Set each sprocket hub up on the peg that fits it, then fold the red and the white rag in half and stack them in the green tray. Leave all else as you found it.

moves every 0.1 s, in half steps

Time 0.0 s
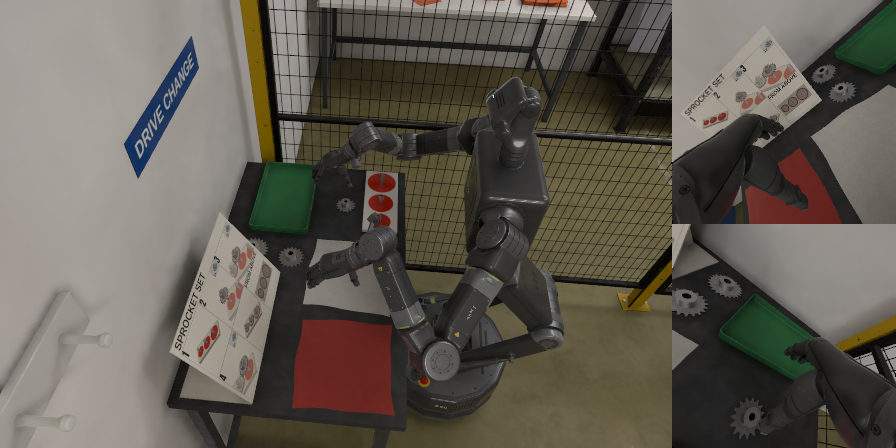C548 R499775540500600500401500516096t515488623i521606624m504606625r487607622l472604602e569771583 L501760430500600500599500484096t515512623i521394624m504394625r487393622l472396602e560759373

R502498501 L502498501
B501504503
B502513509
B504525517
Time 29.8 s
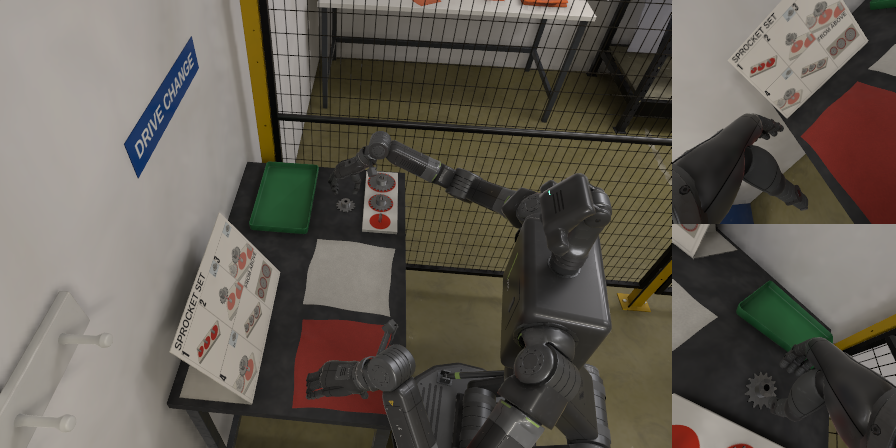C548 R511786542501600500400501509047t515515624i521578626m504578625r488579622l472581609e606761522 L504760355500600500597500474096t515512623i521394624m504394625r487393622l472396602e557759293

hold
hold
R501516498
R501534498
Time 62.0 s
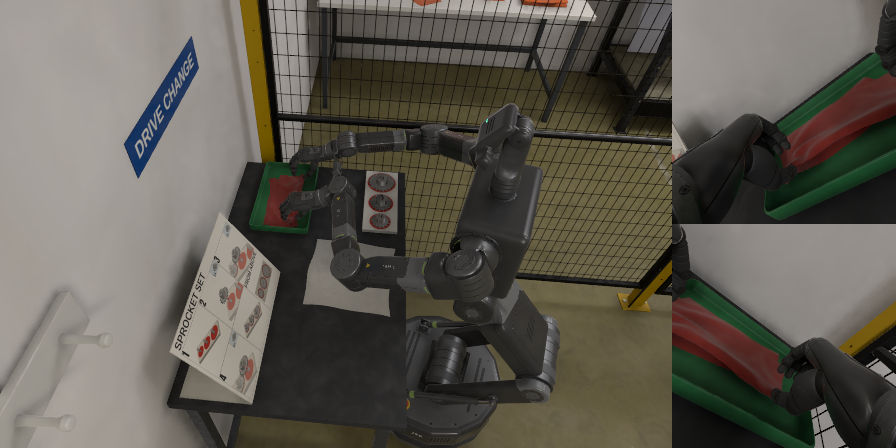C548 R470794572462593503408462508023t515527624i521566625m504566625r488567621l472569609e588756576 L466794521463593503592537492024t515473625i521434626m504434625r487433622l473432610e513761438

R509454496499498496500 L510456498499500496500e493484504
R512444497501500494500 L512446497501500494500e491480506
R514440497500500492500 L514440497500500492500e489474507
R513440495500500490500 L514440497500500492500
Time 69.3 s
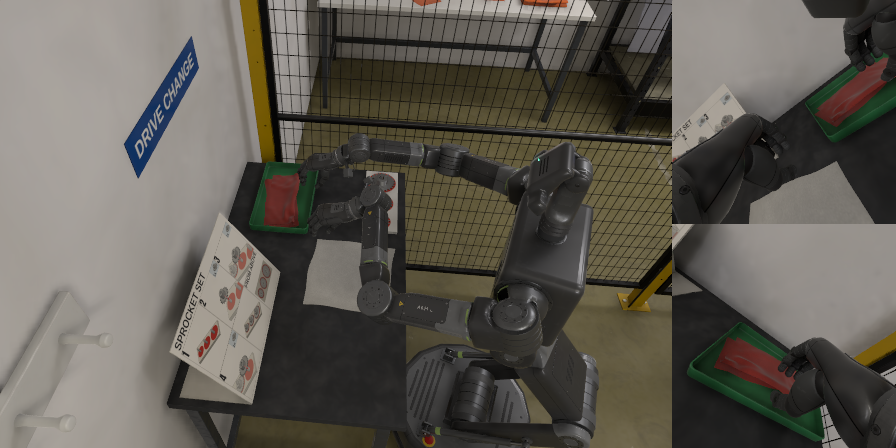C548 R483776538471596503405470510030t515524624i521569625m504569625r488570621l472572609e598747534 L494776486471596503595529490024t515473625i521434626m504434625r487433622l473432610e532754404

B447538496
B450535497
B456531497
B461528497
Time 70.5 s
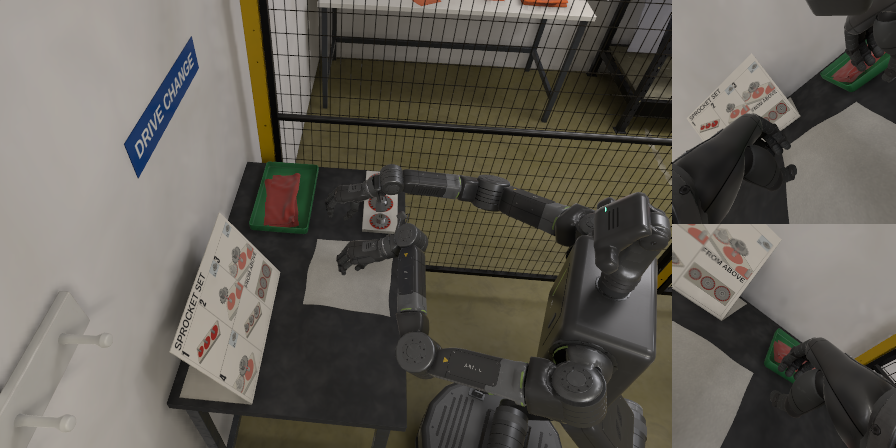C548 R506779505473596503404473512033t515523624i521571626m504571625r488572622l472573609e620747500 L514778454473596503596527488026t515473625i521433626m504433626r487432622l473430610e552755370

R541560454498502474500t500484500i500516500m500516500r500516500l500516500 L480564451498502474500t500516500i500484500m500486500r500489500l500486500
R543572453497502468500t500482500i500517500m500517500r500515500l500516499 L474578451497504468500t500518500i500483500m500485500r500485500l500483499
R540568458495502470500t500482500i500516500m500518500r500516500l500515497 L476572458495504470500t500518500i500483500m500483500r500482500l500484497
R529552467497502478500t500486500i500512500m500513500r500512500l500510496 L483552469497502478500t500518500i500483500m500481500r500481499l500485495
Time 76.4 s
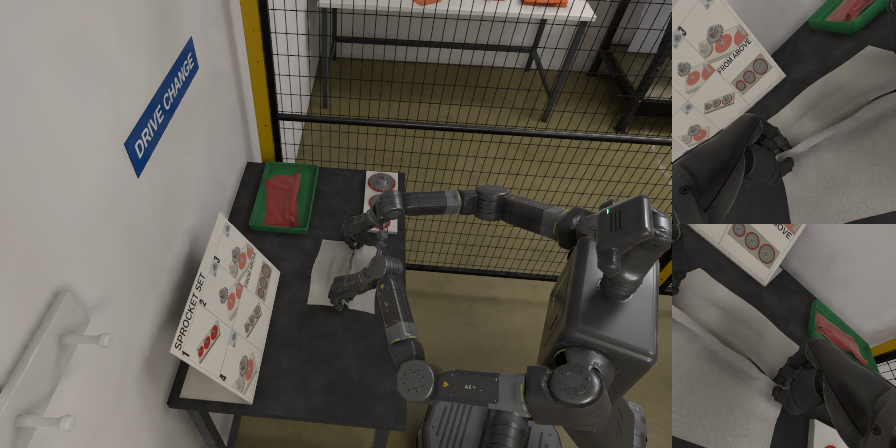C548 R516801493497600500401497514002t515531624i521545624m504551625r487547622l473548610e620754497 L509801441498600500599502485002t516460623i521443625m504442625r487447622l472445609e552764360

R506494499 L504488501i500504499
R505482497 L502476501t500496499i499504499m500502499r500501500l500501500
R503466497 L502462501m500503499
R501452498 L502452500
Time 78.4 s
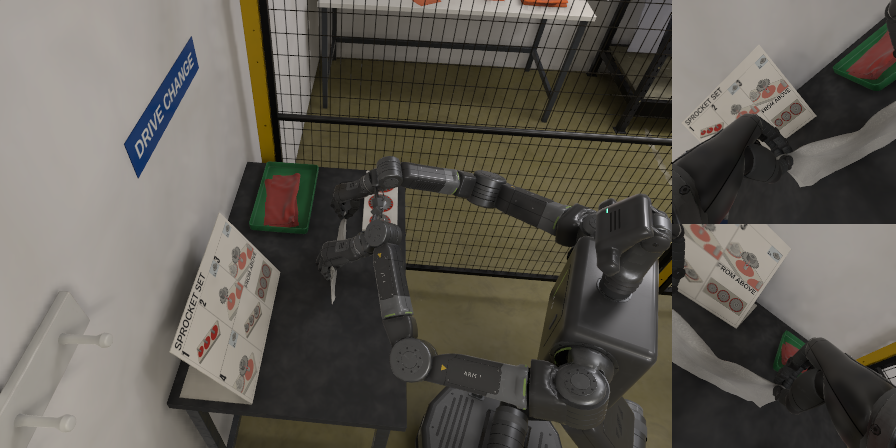C548 R507766494487599502402487515000t515532623i521546624m504548625r487547622l473548610e613740496 L499765443487599502598513486000t516459623i521444625m505444625r487449622l473447610e546746365

hold
hold
hold
hold
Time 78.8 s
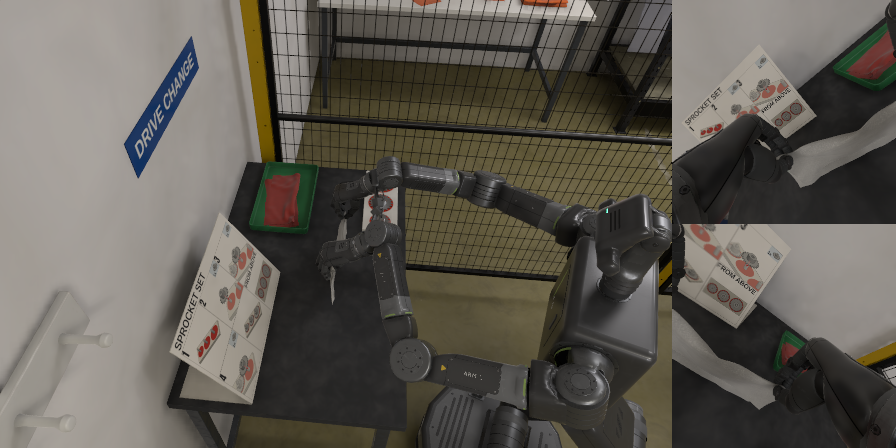C548 R507766494487599502402487515000t514532623i521546624m504548625r487547622l473548610e613740496 L499765443487599502598513486000t516459623i521444625m505444625r487449622l473447610e546746365

hold
hold
hold
hold
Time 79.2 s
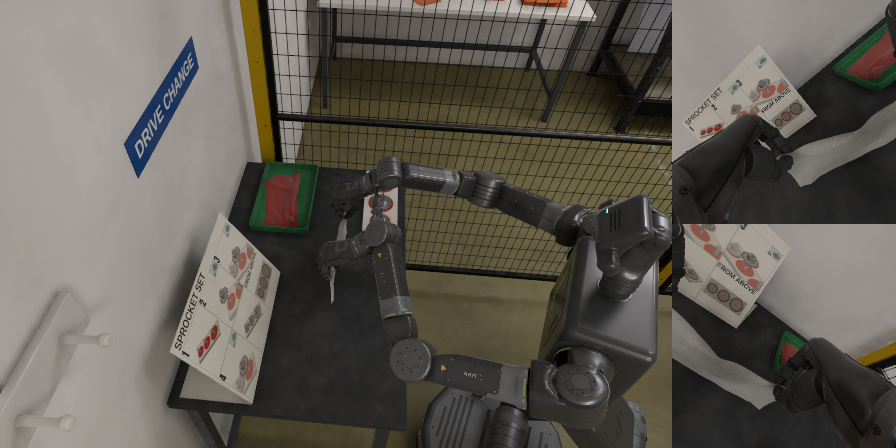C548 R507766494487599502402487515000t514532623i521546624m504548625r487547622l473548610e613740496 L499765443487599502598513486000t516459623i521444625m505444625r487449622l473447610e546746365

hold
hold
hold
hold
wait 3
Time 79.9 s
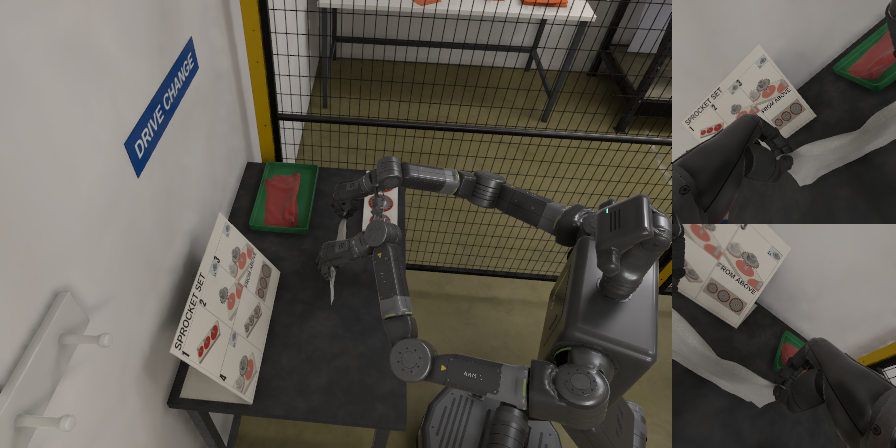C548 R507766494487599502402487515000t514532623i521546624m504548625r487547622l473548610e613740496 L499765443487599502598513486000t516459623i521444625m505444625r487449622l473447610e546746365

R486490511500500510500 L488492511503500512500
R469484526503498522500 L473486525503498524500
R458482539503498532500 L460482538503498532500
R451482544505496538500e499508496 L455480545504498536500
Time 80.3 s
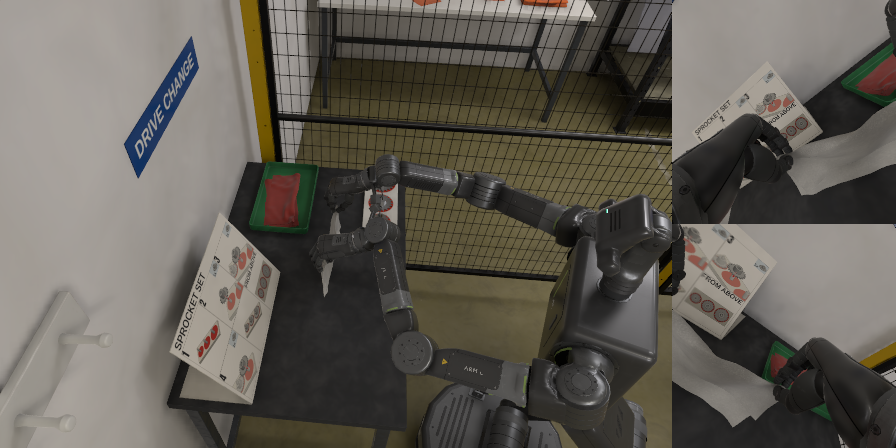C548 R499763500471596503405471513000t514532623i521546624m504548625r487547622l473548610e613741496 L492763449470595503595530488000t516459623i521444625m505444625r487449622l473447610e547745368

R447480547506496542500 L451480546505498540500
R447478545505498540500 L453480546507498539500
R455482537504498534500 L460482538506498536500e514480534
R467486526504498528500 L469486528504498528500e510474526
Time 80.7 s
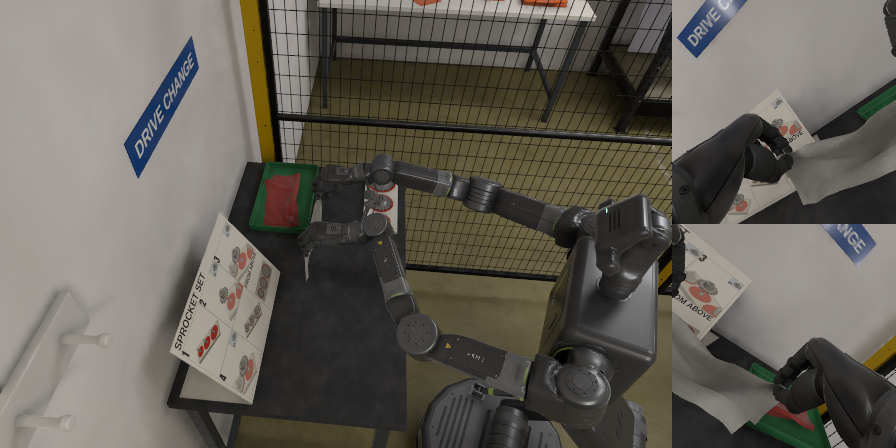C548 R488759510447585505416447509000t514532623i521546624m504548625r487547622l473548610e610742493 L482759459447585505584553490000t516458623i521444625m505444625r487449622l473447610e550742376

R482492512504500516500 L482490512504500516500e506482515
R495494503
hold
R503496495500500502500
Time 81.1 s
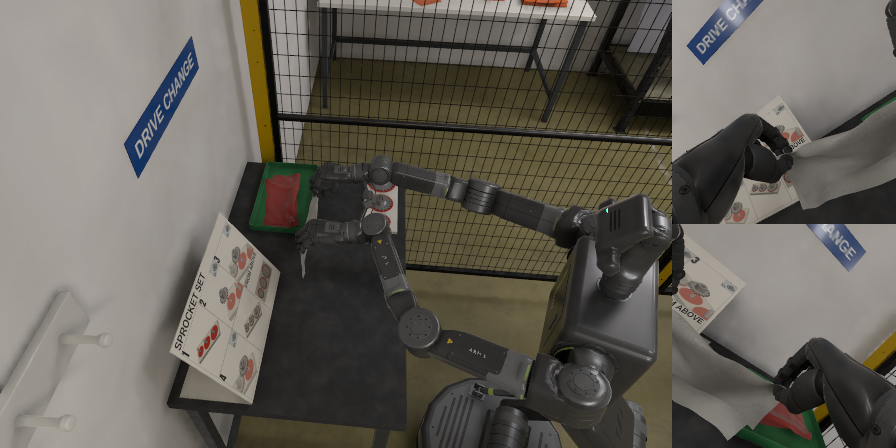C548 R486758511444582506418443509000t514532623i521546624m504548625r487547622l473548610e609742491 L480758460443582507582557491000t516458623i521444625m505444625r487449622l473447610e551739378

hold
hold
hold
hold
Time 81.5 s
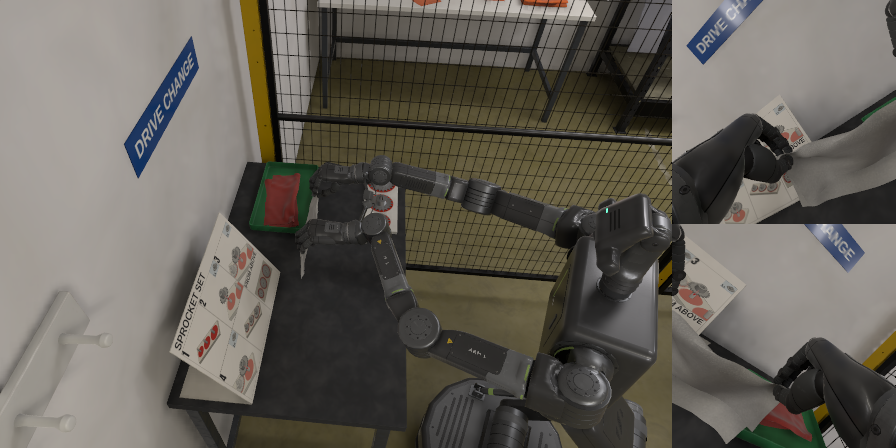C548 R486758511443582506419443509000t514532623i521546624m504548625r487547622l473548610e609742491 L480758460443582507582557491000t516458623i521444625m505444625r487449622l473447610e551739378

R503498495
hold
R503496495
R503496495
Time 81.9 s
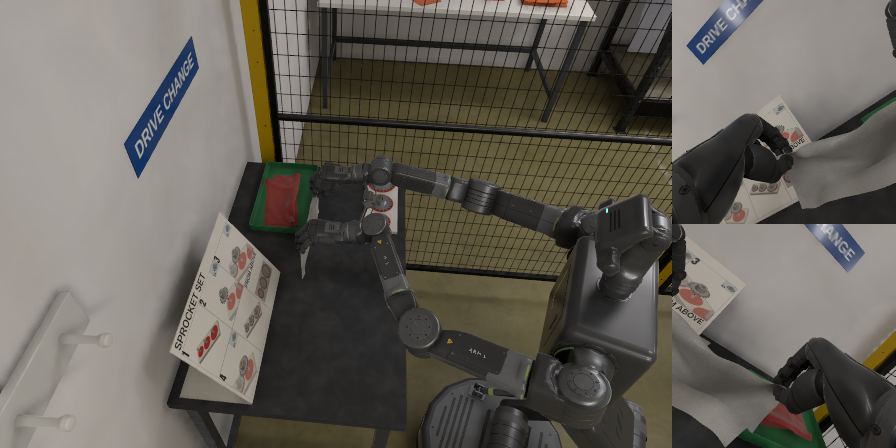C548 R486758511443582506419443509000t514532623i521546624m504548625r487547622l473548610e609742491 L480758460443582507582557491000t516458623i521444625m505444625r487449622l473447610e551739378

hold
hold
hold
hold
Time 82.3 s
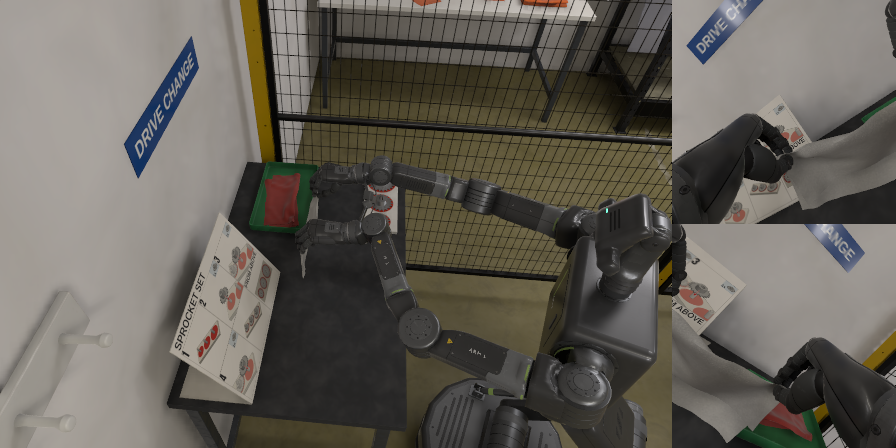C548 R486758511443582506419443509000t514532623i521546624m504548625r487547622l473548610e609743491 L480758460443582507582557491000t516458623i521444625m505444625r487449622l473447609e551739378

B502499500
B508494501
B517488501
B527482502
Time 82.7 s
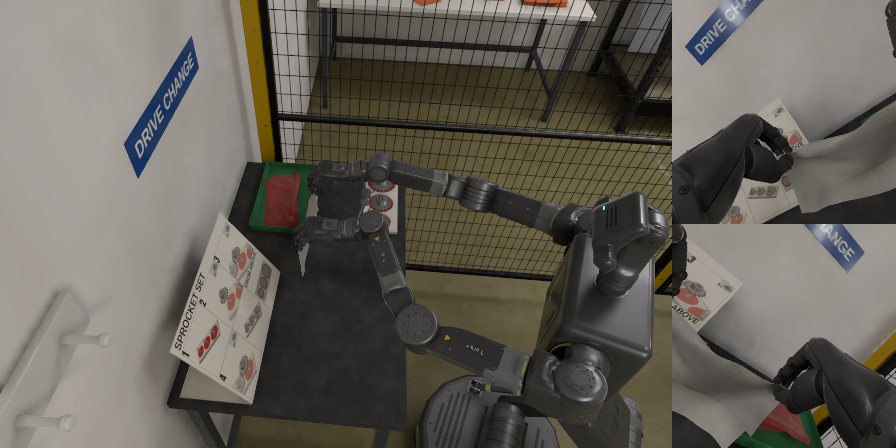C548 R483758515443582506419442508000t514532623i521546624m504548625r487547622l473548610e607742495 L478758464443582507582557491000t516458623i521444625m505444625r487449622l473447610e549739381

B536476502
B543471503
B548467503
B551465504
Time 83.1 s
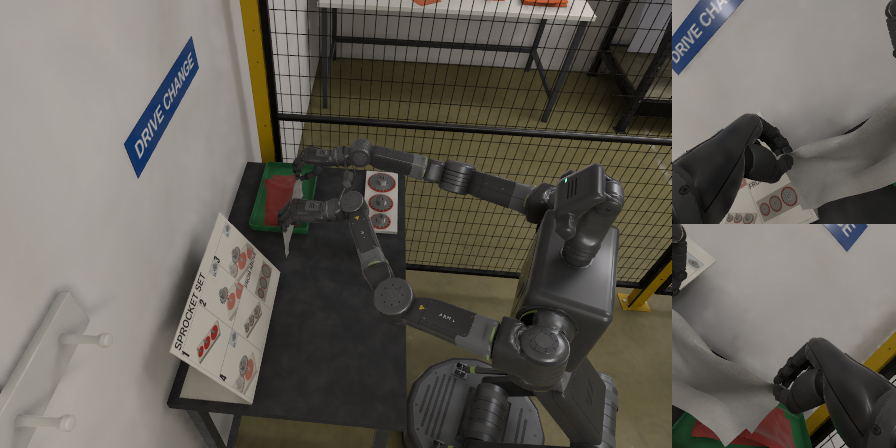C548 R470759534443582505418443508000t514532623i521546624m504548625r487547622l473548610e595742512 L465759483443582506582557492000t516458623i521444625m505444625r487449622l473447609e538739399

B554463504
B555463504
B555463504
B552464504
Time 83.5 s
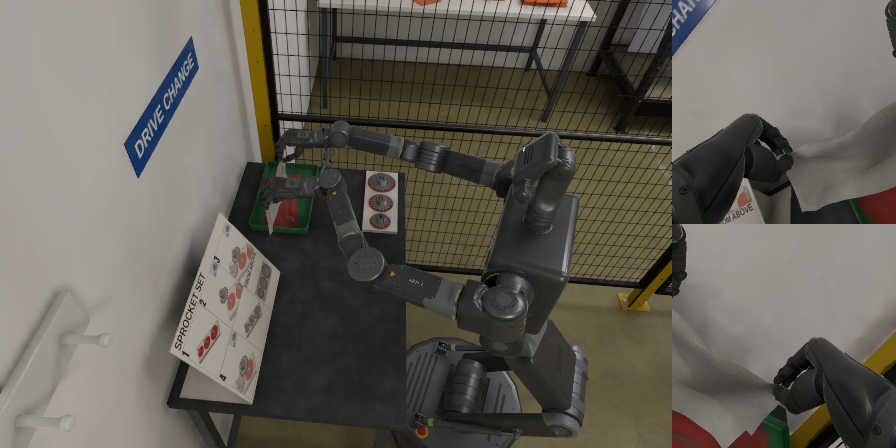C548 R454759556443582505418443507000t514532623i521546624m504548625r487547622l473548610e579743536 L449758505443582505582557493000t516458623i521444625m505444625r487449622l473447610e524739421

B549467503
B542471503
B535476502
B528481502
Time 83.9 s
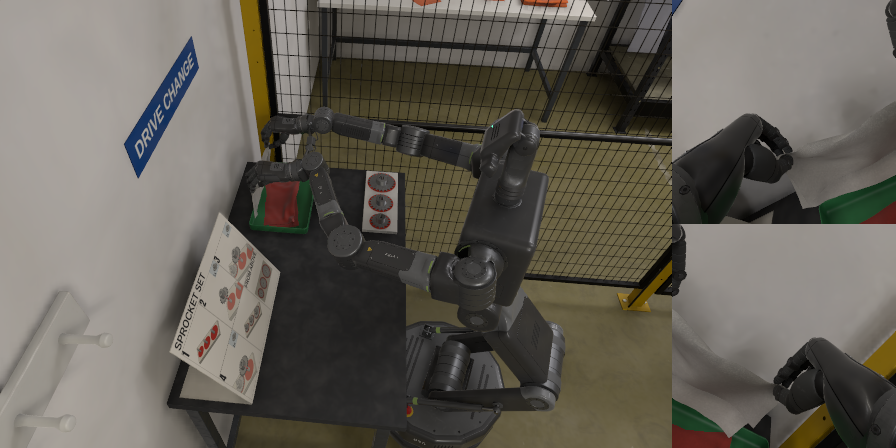C548 R441759573443582504418443506000t514532623i521546624m504548625r487547622l473548610e567743555 L437759522443582505582557493000t516458623i521444625m505444625r487449622l473447609e511739439

B519487501
B509493501
R506494492
hold
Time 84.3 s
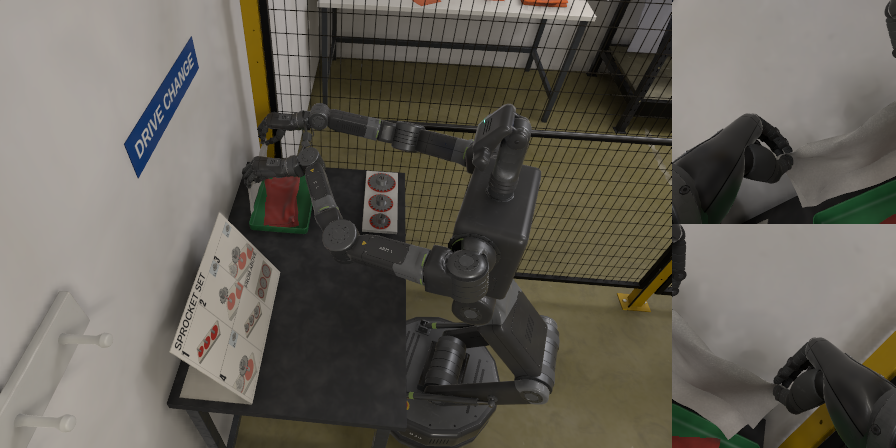C548 R439758576443582504418443506000t514532623i521546624m504548625r487547622l473548610e563743561 L435758525443582505582557494000t516458623i521444625m505444625r487449622l473447610e508740444

hold
hold
hold
hold
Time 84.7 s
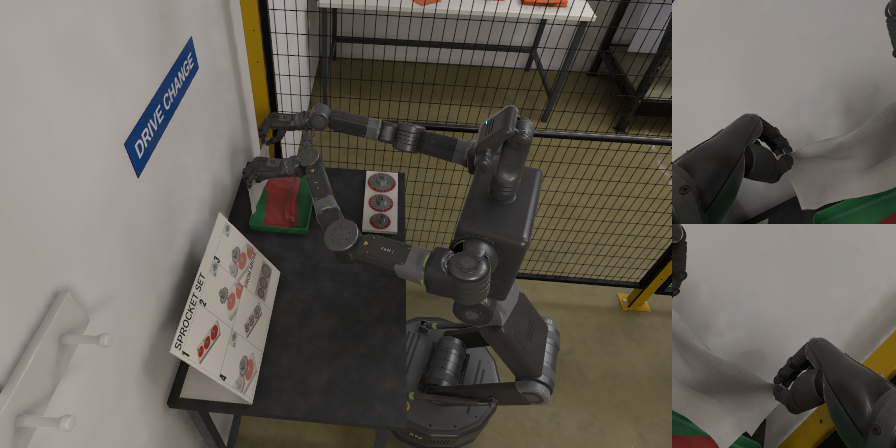C548 R439759576443582504418443506000t514532623i521546624m504548625r487547622l473548610e563743560 L435759525443582505582557493000t516458623i521444625m505444625r487449622l473447609e509739445

hold
hold
hold
hold
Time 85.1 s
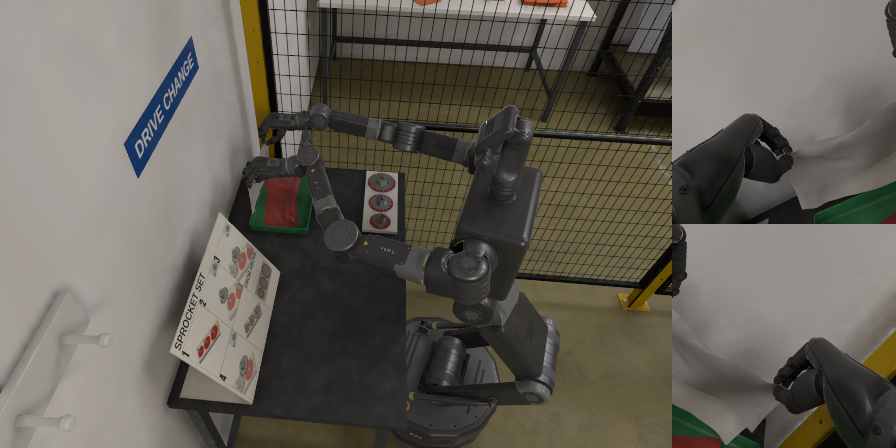C548 R439758576443582504418443506000t514532623i521546624m504548625r487547622l473548610e563743560 L435758525443582505582557494000t516458623i521444625m505444625r487449622l473447609e509739445

hold
hold
hold
hold
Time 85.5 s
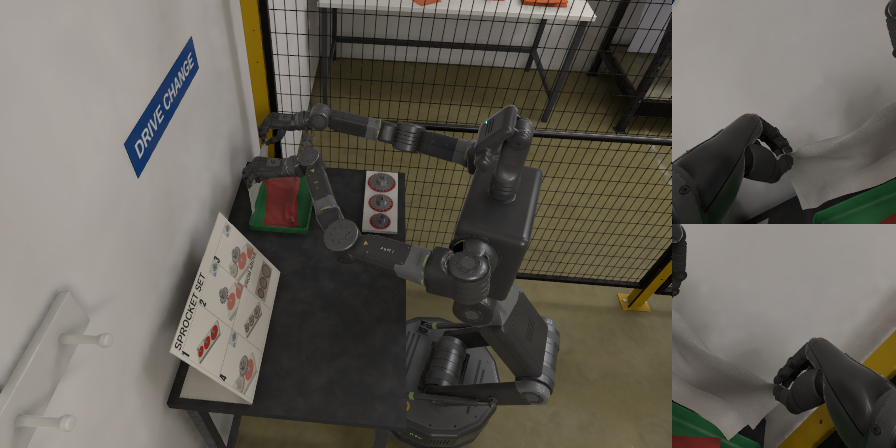C548 R439758576443582504418443506000t514532623i521546624m504548625r487547622l473548610e563743560 L435758525443582505582557493000t516458623i521444625m505444625r487449622l473447610e509739445

hold
hold
hold
hold
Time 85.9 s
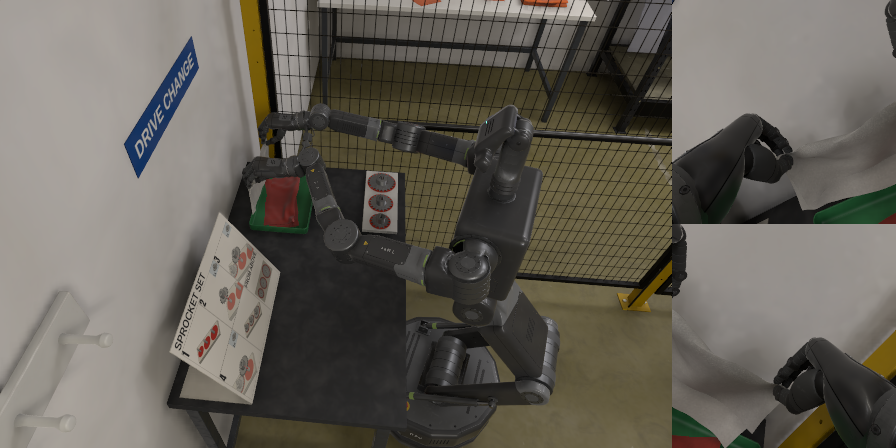C548 R439758576443582504418443506000t514532623i521546624m504548625r487547622l473548610e563743560 L435758525443582505582557494000t516458623i521444625m505444625r487449622l473447610e509739445

hold
hold
hold
R503518497500500498500 L503518497e500500502
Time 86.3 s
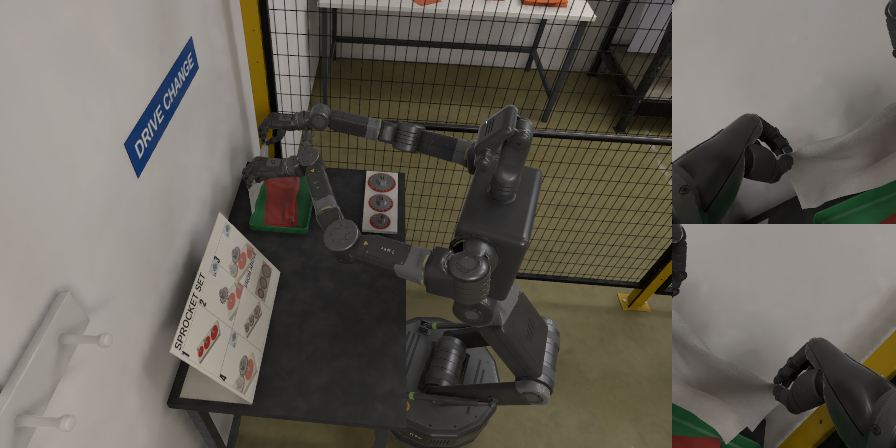C548 R439759576443582504418443506000t514532623i521546624m504548625r487547622l473548610e563743560 L435759525443582505582557494000t516458623i521444625m505444625r487449622l473447610e509739445

R504540499 L504542499500500498500e503502503
R506554499501500496500 L502554500499500496500e506504507
R508556498501500496500 L506554501501500496500e504506509
R514550497499500496500 L514550499501500496500e503506503
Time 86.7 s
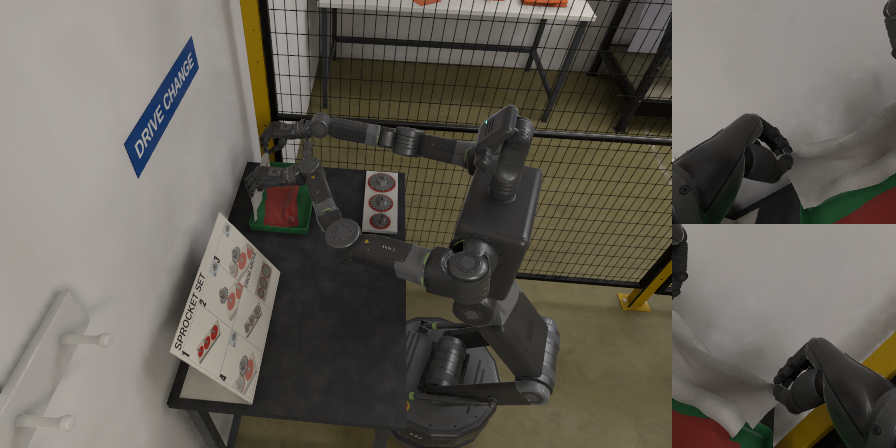C548 R440770576445584504417445506000t514532623i521546624m504548625r487547622l473548610e563746559 L436770525445583505583555494000t516458623i521444625m505444625r487449622l473447610e509740445

R524550497499500494500 L523548495499500494500e502514500
R534540496501500494500 L534542494498500492500e503518495
R541540492500500492500 L540540495500500492500
R544534494500500492500 L542536494500500492500
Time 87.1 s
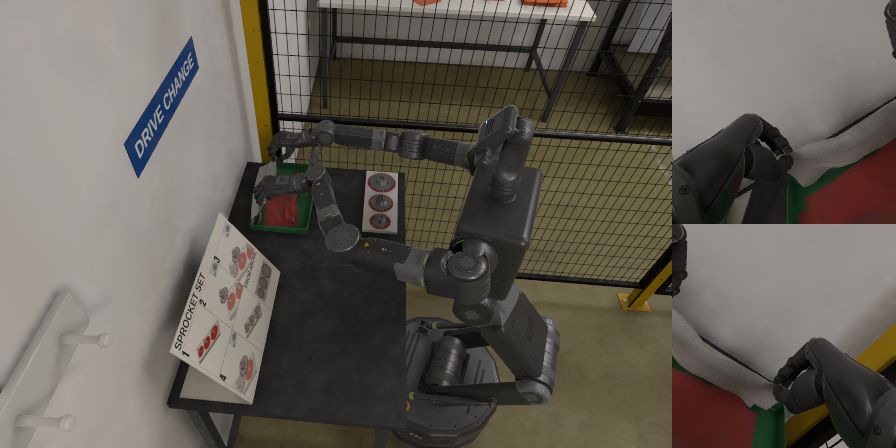C548 R447780576449586504414449506000t514532623i521546624m504548625r487547622l473548610e569752562 L443780525449586504586551493000t516458623i521444625m505444625r487449622l473447610e509744444

R542534494500500492500 L542536494500500492500
R541532492500500492500 L540534495500500492500
R541532492498500492500 L540532495498500492500
R542528494498500492500 L541528492498500492500
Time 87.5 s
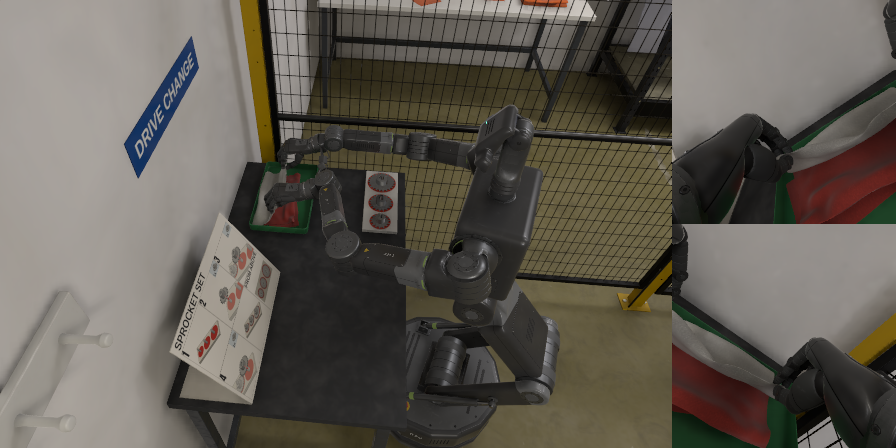C548 R456787575455589503411454507000t514532623i521546624m504548625r487547622l473548610e576757567 L452787524454589503589546493000t516458623i521444625m505444625r487449622l473447609e510748442

R542526494500500492500 L541526492500500492500
R539524493500500492500 L540526495500500490500
R540524495500500492500 L540524495500500490500e502510500
R538522495498500492500 L540524495500500492500e502508500
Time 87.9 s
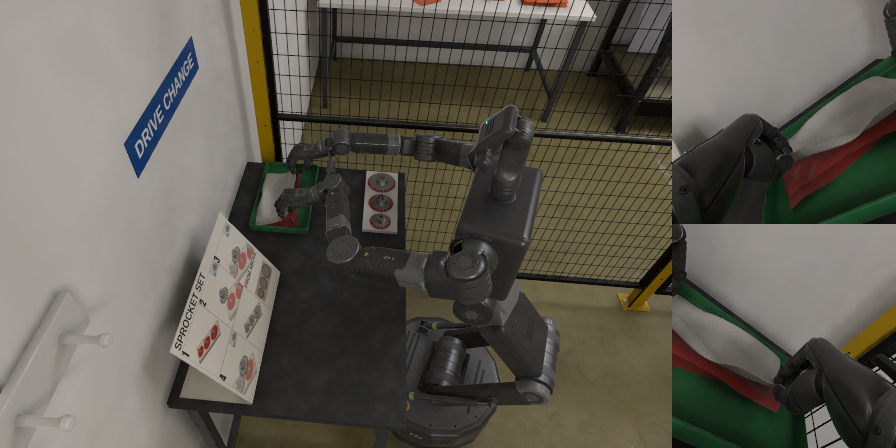C548 R464793575460591504409460507000t514532623i521546624m504548625r487547622l473548610e583760570 L460793523460592503591540493000t516459623i521444625m505444625r487449622l473447609e510752441

R536520494498500492500 L534520494499500494500
R521510495 L522512497499500494500
R509504496
R501498498500500498500 L501498498
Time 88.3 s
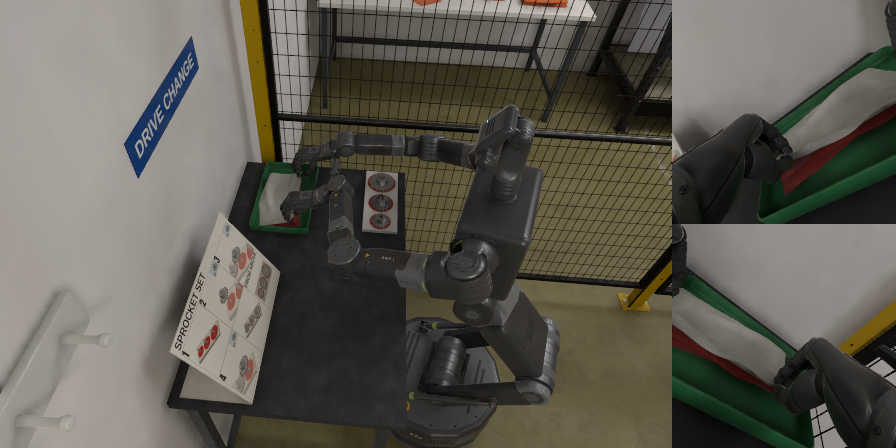C548 R468796574462592503408462507000t514532623i521546624m504548625r487547622l473548610e587762571 L464796523463593503593537493000t516459623i521444625m505444625r487449622l473447610e511753440

hold
hold
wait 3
R500496500
hold
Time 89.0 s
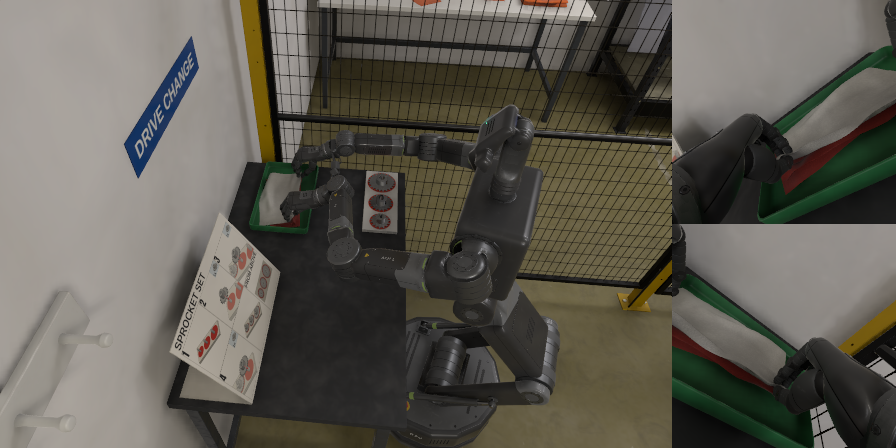C548 R468796574463593503408463508000t514532623i521546624m504548625r487547622l473548610e587761571 L464796523463593503593537493000t516459623i521444625m505444625r487449622l473447610e511753440

hold
R501498496
hold
Rt501505499i500498500m500501500r500502500l499502500 Lt500497499i500504499m500501500r500499500l500499500
Rt501501500i501507502m500508501r500507500l498509501 Lt500504501i500498500m499496501r500493500l500494500
Rt501497501i500516502m500511500r499519502l499516501 Lt499512501i500492500m499491500r500490500l499490500
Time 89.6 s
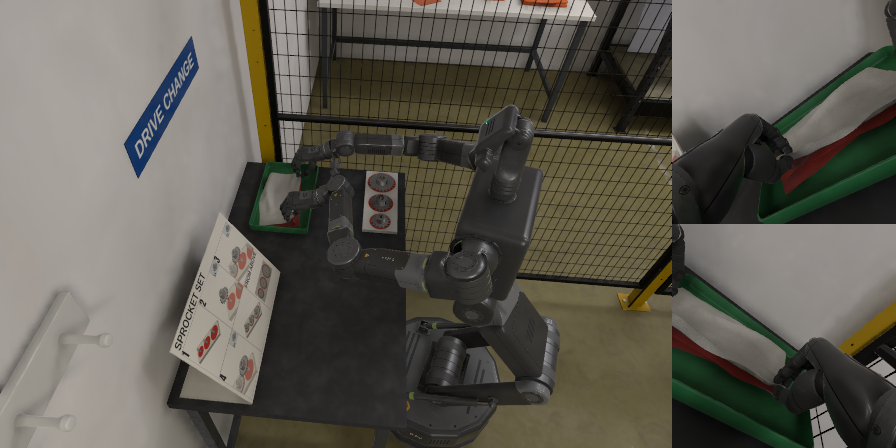C548 R468796574463593503408463508001t514533623i521547624m504550625r487549622l472551610e587761571 L464796523463593503593537493001t516459623i521444625m504443625r487447622l473446609e511753440

Rt501495501i500518502m500515501r500514500l500518500 Lt499514501i500489500m500490500r500486500l500489500
Rt500495501i500515500m500512500r501508499l501511499 Lr500489500
Rr501505499l501505499 Li500496500l501492500
Rl501502499 Ll500495500
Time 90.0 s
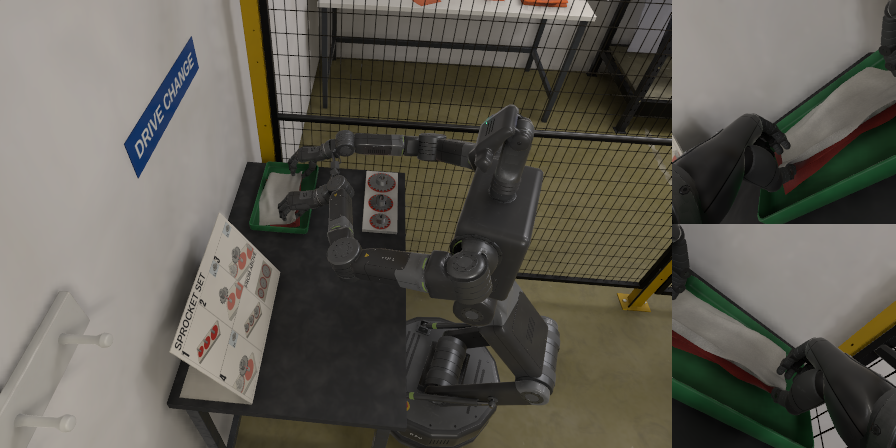C548 R468796574463593503408463508022t515528624i521565626m504566625r488564621l472568609e586761571 L464796523463593503593537493025t515473624i521433625m504434625r487433622l473434610e511753440

hold
hold
hold
R501490498t500496500i500505500m500504500r500504500l500505500 L503490497t500506500i500494500m500494500r500494500l500494500
R503482497t500490500i500510500m500510500r500510500l500510500 L505478497t500512500i500488500m500488500r500489500l500488500
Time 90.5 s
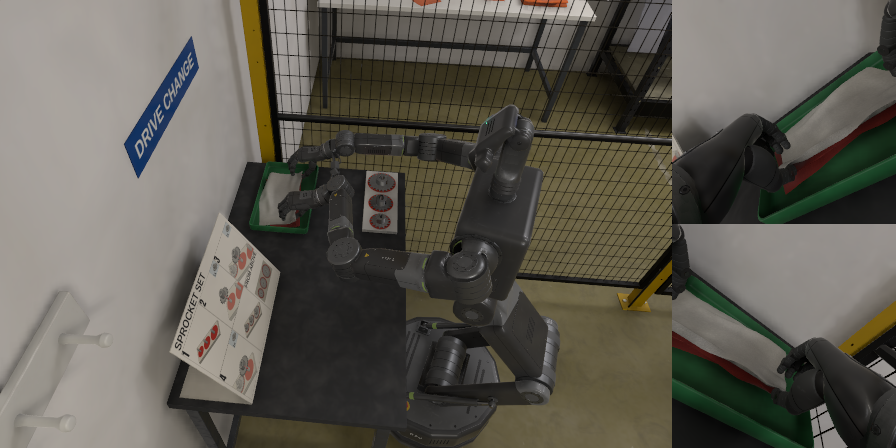C548 R468796574463593503407463507025t515527625i521567626m504567625r488568622l473570609e587761571 L464795523463593503593537493027t515474624i521432625m504432625r487431622l472430610e511753440

R505472497t500485500i500515500m500514500r500511500l500515500 L505466497t500516500i500484500m500485500r500488500l500485500
R508470498t500483500i500517499m500515500r500512500l500516500 L507458496t500518500i500483500m500484500r500486500l501487500
R510466498t500486500i500514500m500514500r500513500l501510500 L512450497501500496500m500488500r500488500
R509458496501500496500i500508500r500511500 L516438496500500492500r500491500
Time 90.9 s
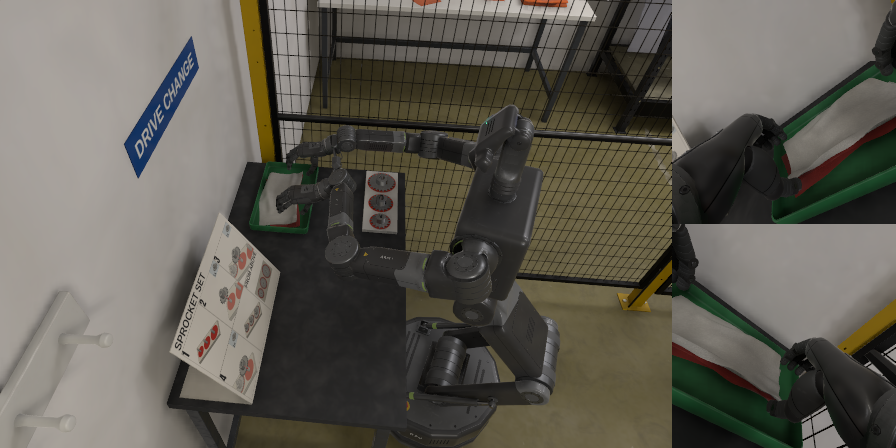C548 R469790574463593503408463508062t515508625i521586626m504585625r488583622l472589609e588759573 L466787523464593503593536493066t515494624i521412625m504413625r487414622l473412610e509750440

R511448495501500494500i500503500l500501500 L526432490500500490500l500496499
R514442497500500492500m500501500l499502499 L540430478500500490500e483466490
R516436496500500490500l499502499 L557436462498500492500
R513428495500500490500e491458512 L576444447
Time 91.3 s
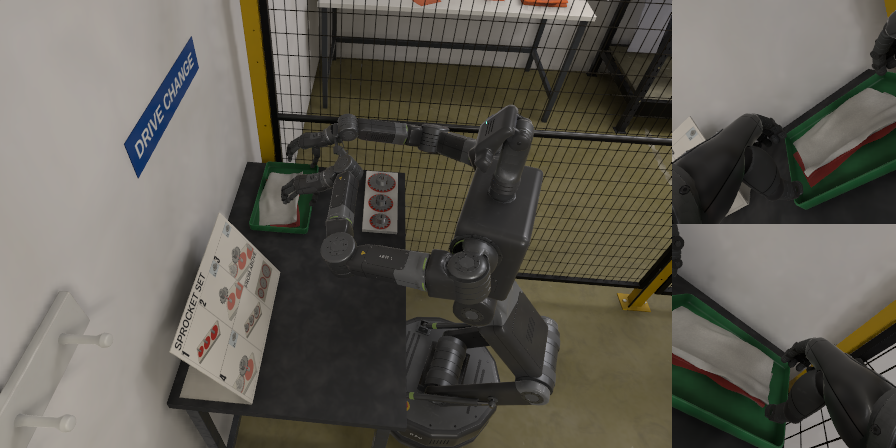C548 R472779574468595503406468508069t515505625i521589626m504589625r488589622l473589609e587754575 L474774519470595503595530492071t515496624i521411625m504411625r487410622l473410609e506744437

R509430494e490460511 L577458443
R503440497 L567468452
R501462498 L544482467
R500480498 L521492485
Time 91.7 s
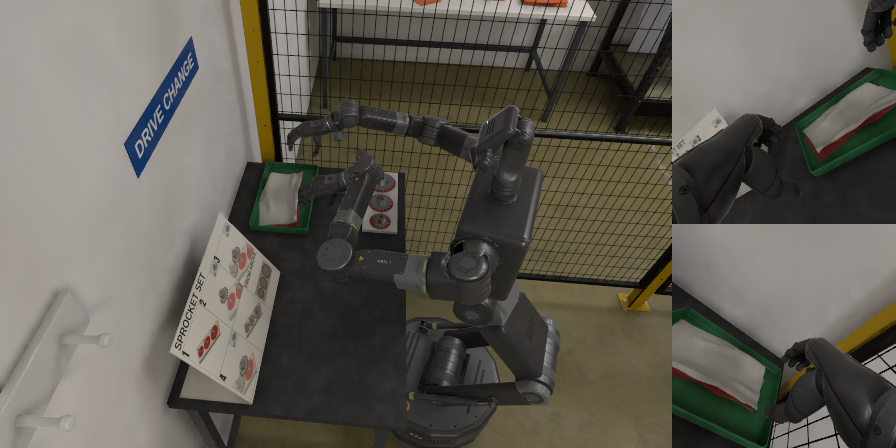C548 R473767574470595503405470508069t515504625i521589626m504589625r488589622l473588610e586748577 L487767510470595503595530492071t515496624i521411625m504411625r487410622l473409609e504744432

hold
hold
hold
hold
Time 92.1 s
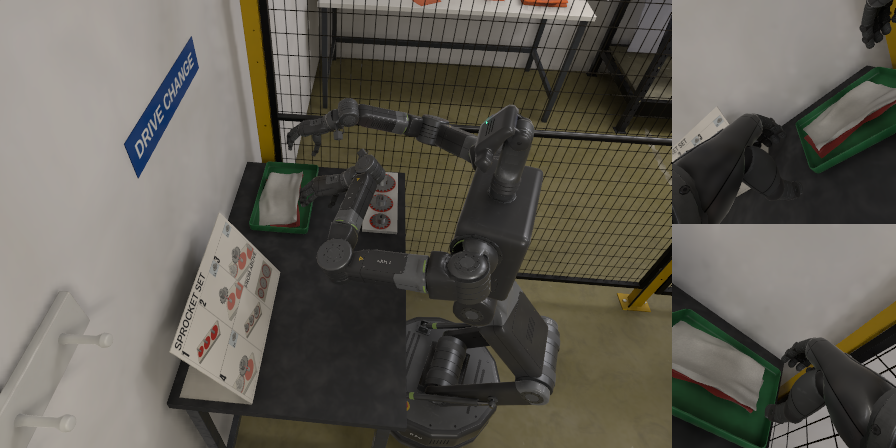C548 R473767574471596503405470508069t515504625i521589626m504589625r488589622l473588610e586748577 L488767510471596502595529492071t515496624i521411625m504411625r487410622l473409609e504744432

hold
hold
hold
hold
